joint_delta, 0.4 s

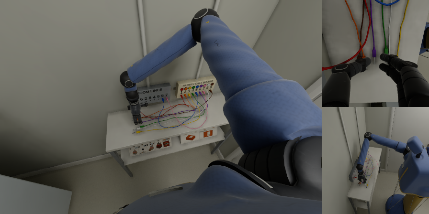R joints 99 22 -125 107 -58 0 4, 686 -75 61, -1 -1 -100, -98 22 1, 22, tips 0 -23 177, 15 22 178, -15 22 178. Torso joints 839. Base. Head -22 48. Camera 131 -34 793, 62 -25 -75, -37 -93 0

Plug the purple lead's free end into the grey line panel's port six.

R488505488492512487456494t500502500i500498500m500497500 B500500500
